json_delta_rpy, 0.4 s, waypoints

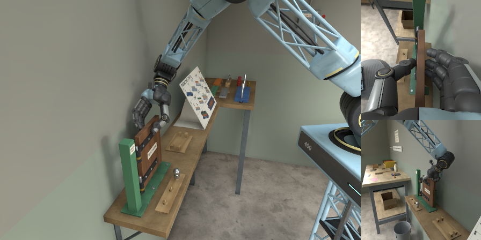R 681 -280 232, 30 67 -68, 92 -39 2, 21, tips 0 -24 175, 30 21 178, 0 21 178, -30 20 178. Camera 633 537 668, -8 -89 -45, -99 10 -1

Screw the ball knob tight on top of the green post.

{"arm": {"position": {"x": -9.4, "y": 1.4, "z": 65.7}, "rotation": {"roll": -0.8, "pitch": 0.7, "yaw": -2.1}, "grip": 0.28, "thumb": {"thumb_x": 0.0, "thumb_y": -9.6, "thumb_z": 0.9}, "index": {"index_x": 0.0, "index_y": 10.0, "index_z": 0.0}, "middle": {"middle_x": 0.0, "middle_y": 11.2, "middle_z": 0.0}, "ring": {"ring_x": 0.0, "ring_y": 11.4, "ring_z": 0.0}}}
